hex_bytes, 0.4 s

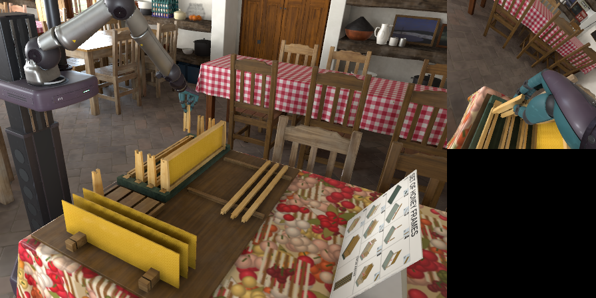R -141 574 1530, 1 100 5, 58 -5 81, 5, tips 15 37 124, 24 56 126, 7 57 125, -10 43 56, -22 41 51. Base. Camera 1526, 2 45 89, 100 -5 0

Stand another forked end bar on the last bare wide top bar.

7E48C19207F1814758FFF800800800800800800800800800800800800800800800800800800
